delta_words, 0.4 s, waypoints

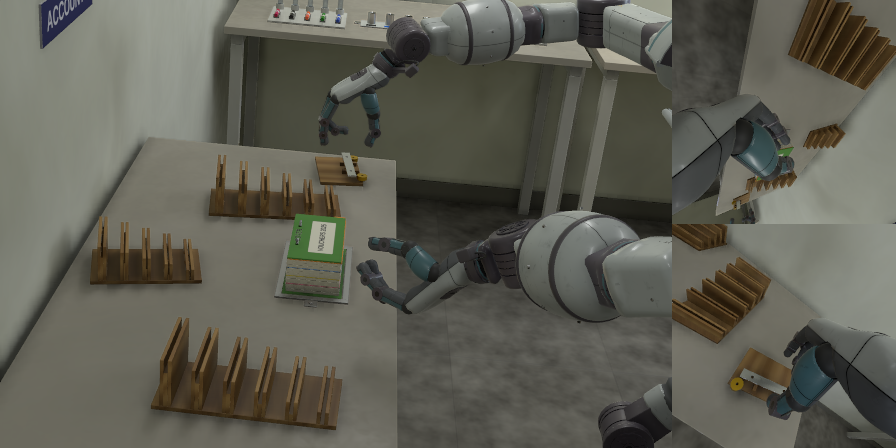R 96 824 2222, 1 100 -1, -100 1 -7, 57, tips 25 12 152, 26 112 155, 7 68 133. L 124 757 1503, -77 -12 63, 19 -98 4, 22, tips 21 -37 153, 30 -80 155, 6 -79 155. Base. Camera 907, 4 42 91, 100 -8 0

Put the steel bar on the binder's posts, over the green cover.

R up 1 tipaway 0 open 62t496474500i508518499m502562522 L left 1 down 1 near 1t500500500i500500500 B500500500
